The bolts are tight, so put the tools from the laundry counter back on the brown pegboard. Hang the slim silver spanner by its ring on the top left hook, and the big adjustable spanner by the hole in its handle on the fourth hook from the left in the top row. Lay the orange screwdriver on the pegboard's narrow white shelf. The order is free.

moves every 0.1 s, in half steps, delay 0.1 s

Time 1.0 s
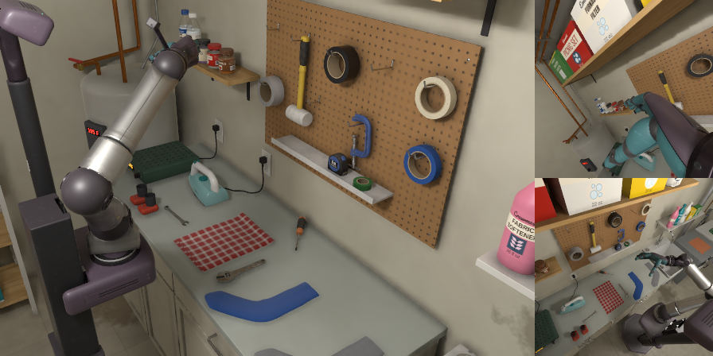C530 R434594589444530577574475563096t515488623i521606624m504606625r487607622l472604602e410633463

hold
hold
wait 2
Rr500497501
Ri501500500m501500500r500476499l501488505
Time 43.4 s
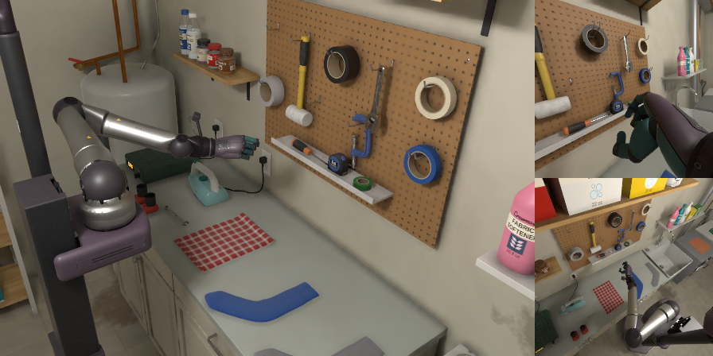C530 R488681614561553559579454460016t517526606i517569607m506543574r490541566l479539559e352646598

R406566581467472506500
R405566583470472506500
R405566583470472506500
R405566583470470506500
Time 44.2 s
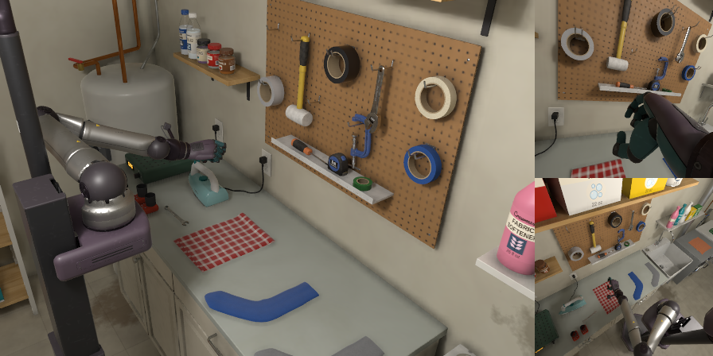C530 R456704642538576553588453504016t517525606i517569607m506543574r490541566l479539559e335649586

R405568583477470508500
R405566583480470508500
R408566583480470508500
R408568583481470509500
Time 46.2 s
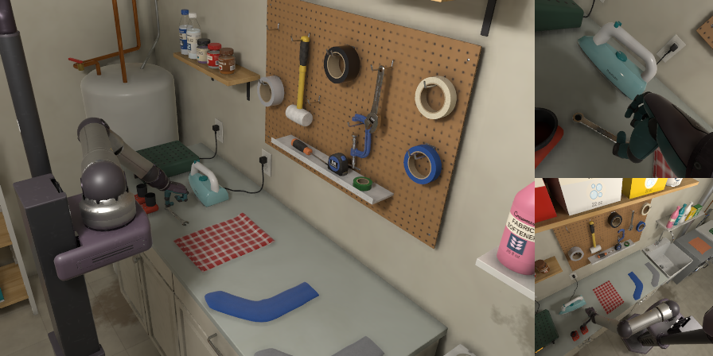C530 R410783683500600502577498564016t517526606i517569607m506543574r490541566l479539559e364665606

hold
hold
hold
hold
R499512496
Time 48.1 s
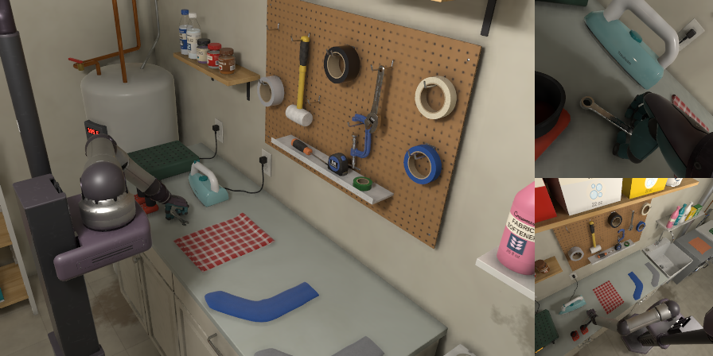C530 R409797682500600501576500565016t517525606i517569607m506543574r490541566l479539559e368680606

Ri500496501
Ri500496501
Ri500496501
Rt500497501i500496501
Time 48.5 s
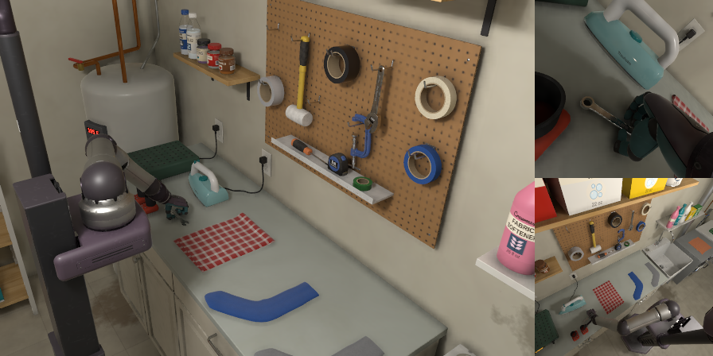C530 R409797682500600501576500565009t517530606i518564607m506543574r490541566l479539559e368680606

Ri500496501
Ri500496501
Rt500497500i500496500
Ri500496500
Ri500496500
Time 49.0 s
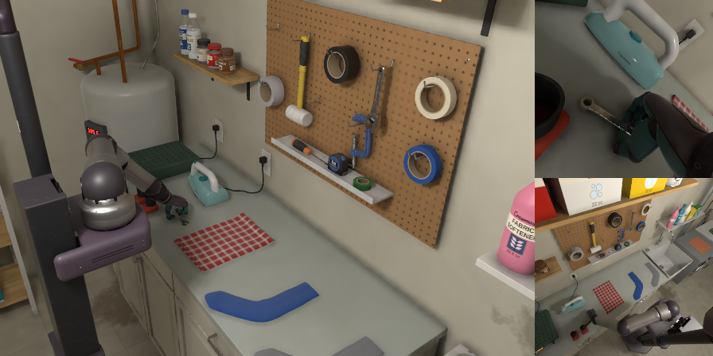C530 R409797682500600501576500565009t517527606i518559607m506543574r490541566l479539559e368680607

Ri500496501
Ri500496501
Ri500496501
R497504494i500496500
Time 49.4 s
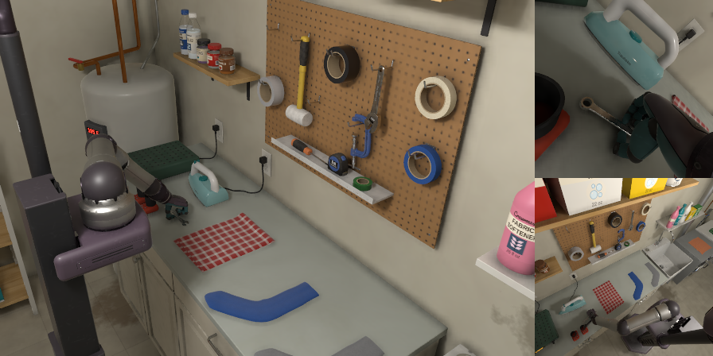C530 R409797682500600501576499565008t517526606i519555607m506543574r490541566l479539559e368680606

Rt500501500i500499500
Rt500504499i500498499m500500498r500500498l500500498
Rm500500497r500500497
Rm500500497l500500497
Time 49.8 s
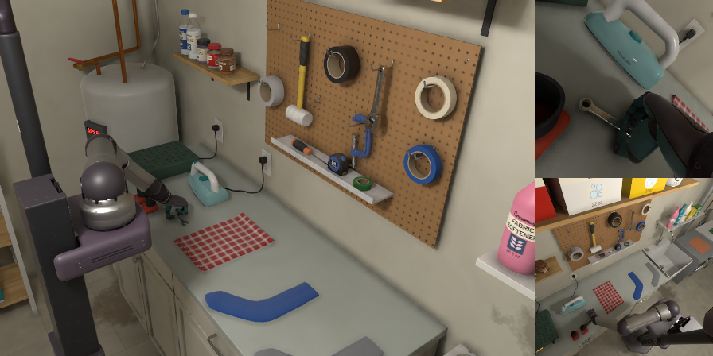C530 R409797682500600501576500565005t517528606i519553607m506543573r490541565l479540559e368680606

Rm500500497r500500497
Rm500500497r500500497l501500498
Ri500497499m500500497l501501498
Rm500500497r500500497l500501498
hold
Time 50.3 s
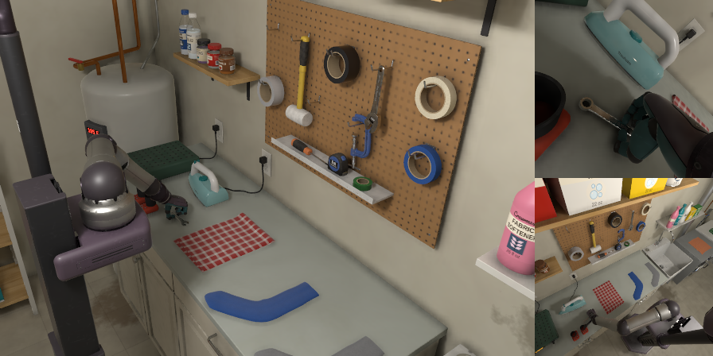C530 R409797682500600501576500565004t517529606i519553607m507543568r490541560l479540555e368680606

R499502496m500501498r500501498l500501498
R499494496
R499482496
R499468496
R499452496t501502499i501496498m500500499
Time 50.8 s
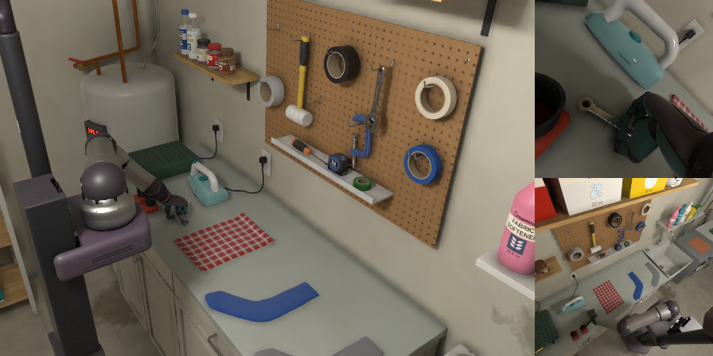C530 R409796682500600500576500565005t517529606i519553607m507544566r490541558l479541553e368679607

R499426496501502499500
R499404496503504497500
R500382497506508497500
R499372496509510497500
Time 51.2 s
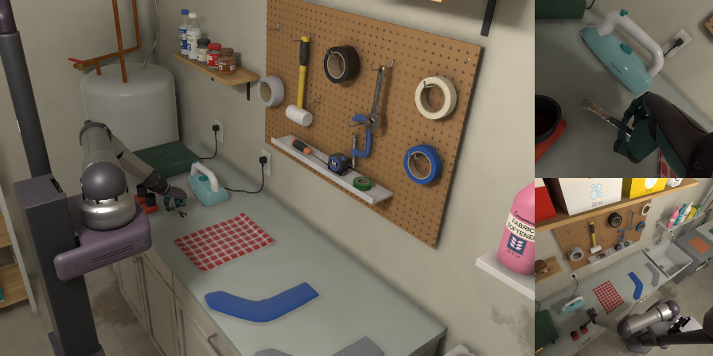C530 R409785681501600501577498564004t518530606i519553608m507544565r490541558l479541553e365670607

R503366494510512496500
R507364493513514496500
R517362492514514495500
R524362491514516495500
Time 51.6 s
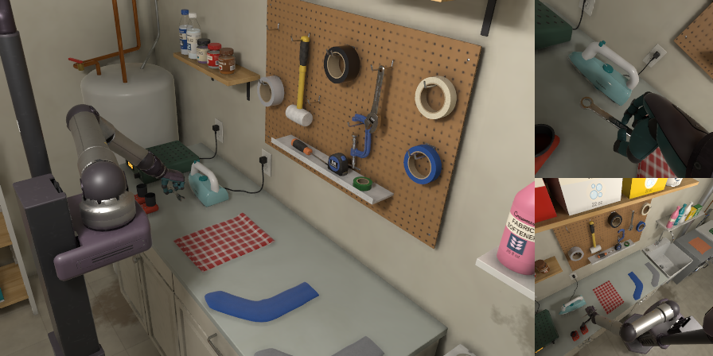C530 R409763681503600508581493558004t518530606i519553608m507544565r490541558l479541553e359653603

R531362489517516495500
R537362490517518495500
R544364488518518496500
R548364487518520496500
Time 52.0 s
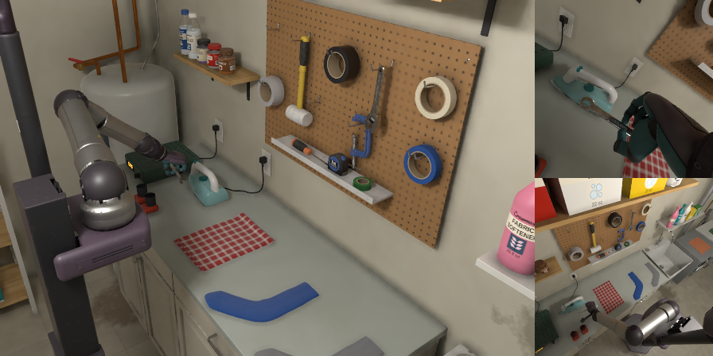C530 R415741681507598517586486549004t518530606i519553608m507544565r490541558l479541553e354639598

R556364486520520495500e498432466
R558364486521520496500
R561364486524520496500
R563366484523522498500
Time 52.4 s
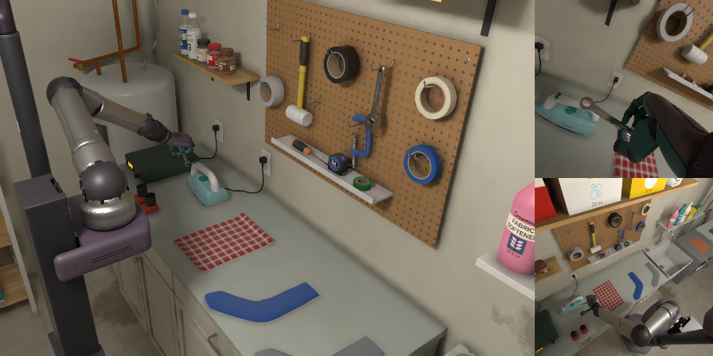C530 R424718679511596527590479537004t518530606i519553608m507544565r490541558l479541553e353627592

R563366484523522498500t499502499
R561366486524522499500
R563366484524520499500
R564368486527520499500
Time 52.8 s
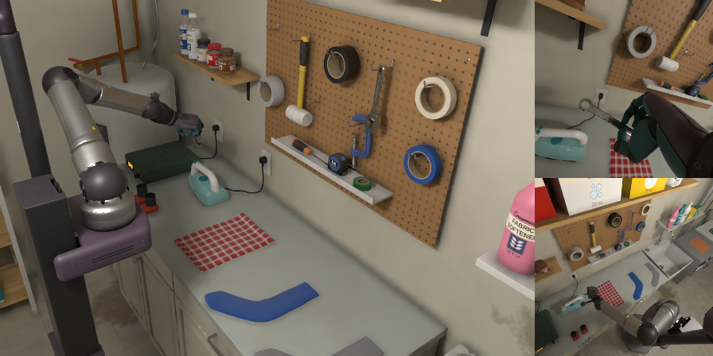C530 R434696678516591538594474523004t517530607i519554608m507544565r490541558l479541553e354618586

R564368486525520501500
R563368484525520501500
R561366486525520501500
R563366484525518501500
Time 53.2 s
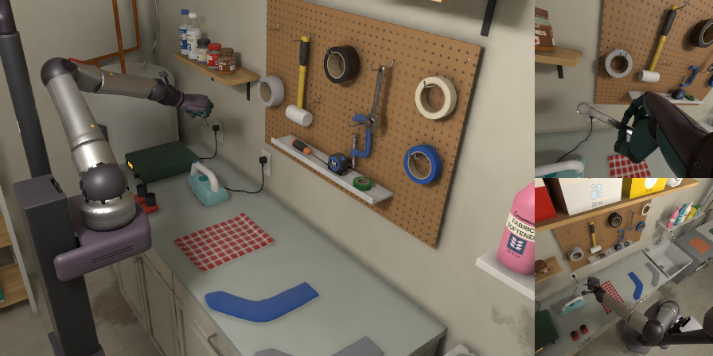C530 R445675676520585548596473508004t517530607i519553607m507544565r490541558l479541553e357610582

R563366484524518502500
R564366486525516503500
R564366486525516503500
R564366486525516503500e541462480
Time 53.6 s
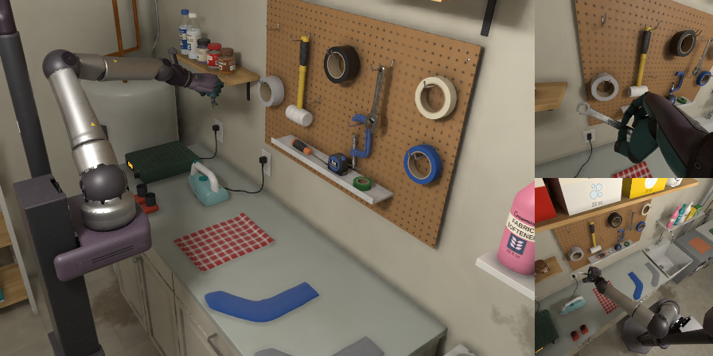C530 R456653675524578558596474495004t517530607i519553607m507544565r490541558l479541553e361604577

R564368489523514503500
R565372490523514503500
R571382499520512503500
R576394507518510502500
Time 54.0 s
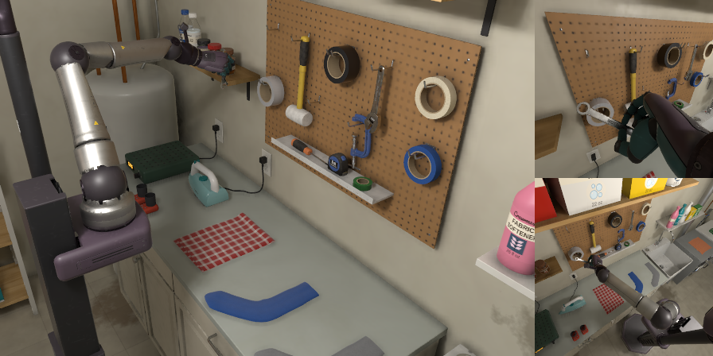C530 R466631674528571565596477484004t517530607i519553607m507544565r490541558l479541553e369597574

R583408518517508503500
R587422525514508503500
R588438532514506503500
R585452537511506503500
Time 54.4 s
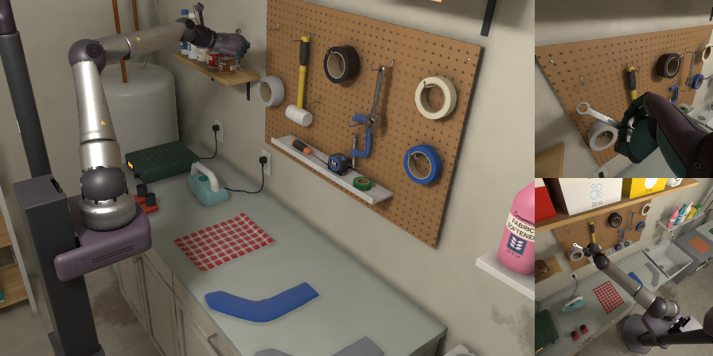C530 R480617678530565570595481477004t517530607i519552607m507544565r490541558l479541553e380596578

R584466542
R580476543
R573484541
R561490535
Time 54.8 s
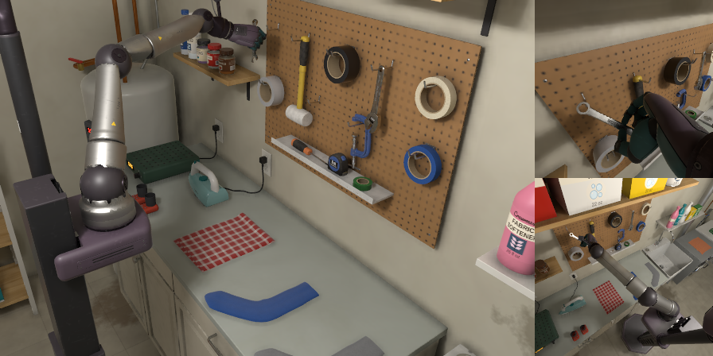C530 R494611686531563571595483474004t517530607i519552607m507544565r490541558l479541553e394601586

R541494522
hold
hold
R499496496
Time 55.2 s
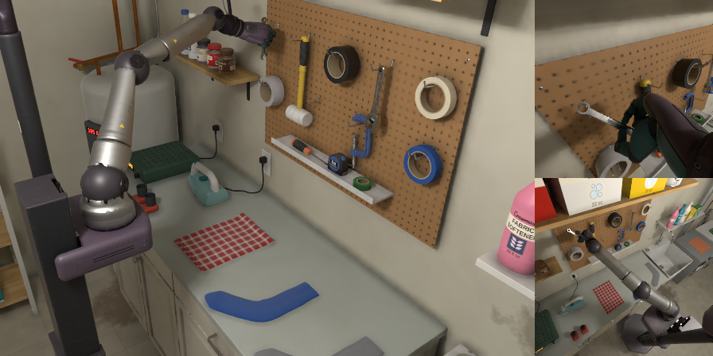C530 R501611690531563571595483474004t517530607i519552607m507544565r490541558l479541553e405607590

hold
hold
hold
R499498493498498507500
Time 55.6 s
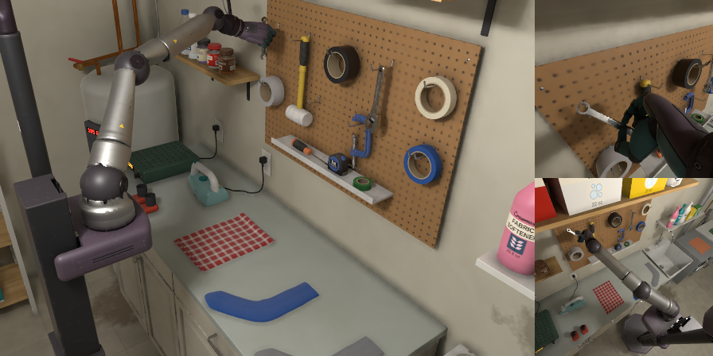C530 R501610690531563571595483474004t517530607i519552607m507544565r490541558l479541553e405607591

R497500491494496514500
R502508493494496517500t501502498i500498500
R507516496495496513500
R511524500
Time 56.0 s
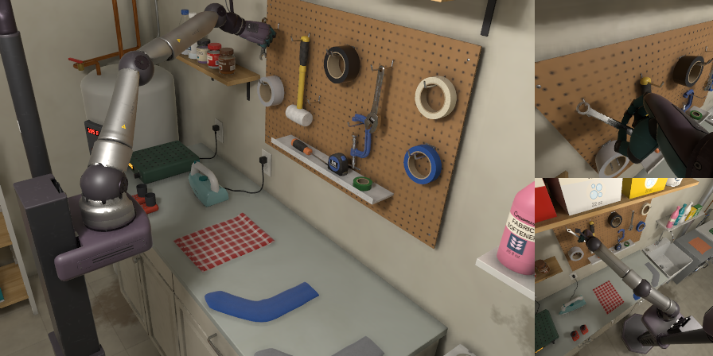C530 R500611690525567570596489476004t517530607i519553607m507544565r490541558l479541553e408607590

R510526502501498501500
R508524503503500497500
R507524502506500497500
R504522504511504500500
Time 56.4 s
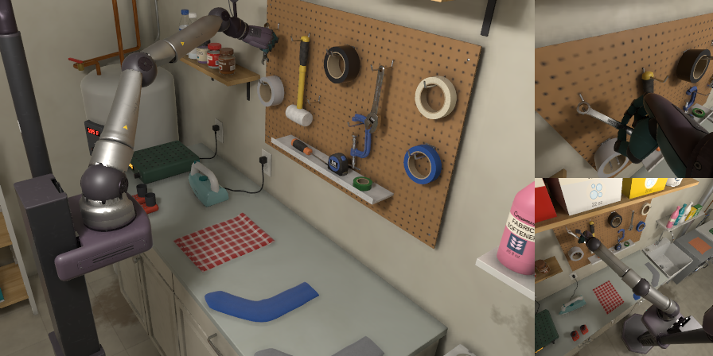C530 R502616691524567571597489477004t517530607i519553608m507544565r490541558l479541553e410608591

R500524508520508503500
R495524513528512506500
R493528515532514508500
R495526518537514504500
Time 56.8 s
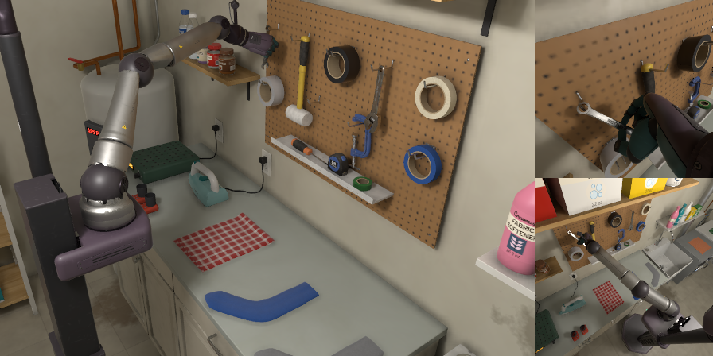C530 R503620694526559577596494472004t517530607i519553608m507544565r490541558l479541553e407609592

R500524520538512499500
R505520523541508494500
R508518523541506491500
R509516521541506488500
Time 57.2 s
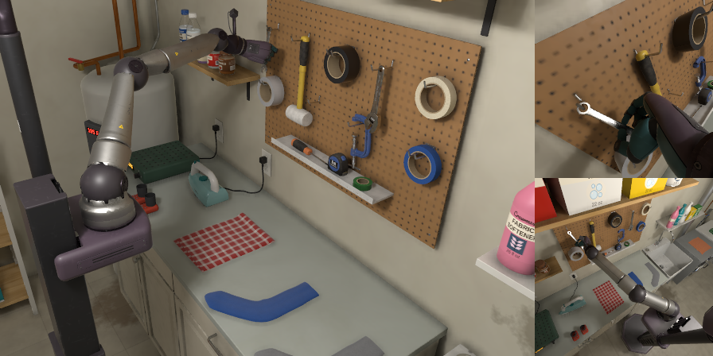C530 R503623698531541586594501466004t517530607i519553608m507544565r490541558l479541553e402613596

R509514524541506488500
R511512526543504490500
R512510530541504491500
R515508530543504493500
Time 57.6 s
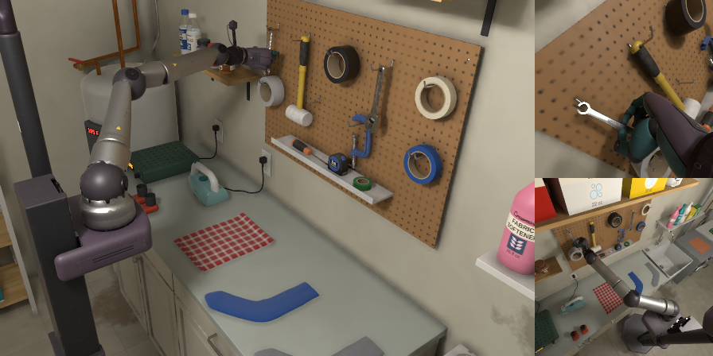C530 R505625703535518592593504463004t517530607i519553608m507544565r490541558l479541553e399623602

R516508532541504494500
R513510529536502494500
R509512521528500495500
R503508511518500496500
